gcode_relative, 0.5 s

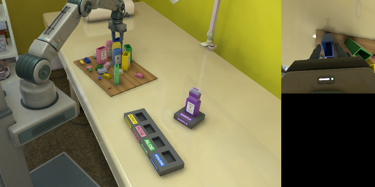R 708 201 96, 0 0 -100, 13 -99 0, 50. Base. Camera -377 -1025 886, 59 55 -59, 70 -71 4

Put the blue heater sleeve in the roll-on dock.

G91 G1 X0.5 Y-0.1 Z0.5 A-0.4 B-0.2 C0.0 S31.0
